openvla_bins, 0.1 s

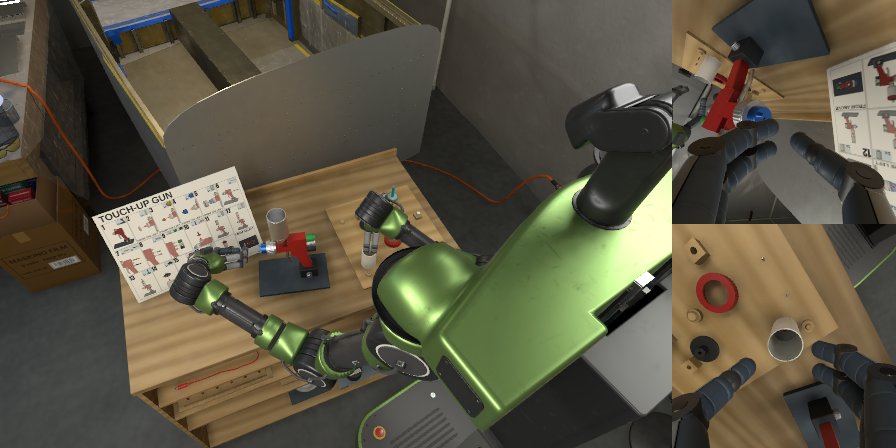R 108 45 1283, 1 61 79, -15 78 -60, 51, tips 0 -35 146, 12 33 146, -12 33 146. L -272 80 1195, 54 -19 82, -83 -23 50, 11, tips 0 15 146, 12 -13 146, -12 -13 147. Base. Camera 2066, -1 -61 -79

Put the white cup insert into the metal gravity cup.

128 129 129 128 128 128 103 128 128 128 128 128 128 128 128 128 128 128 128 128 128 128 23 128 128 128 128 128 128 128 128 128 128 128 128
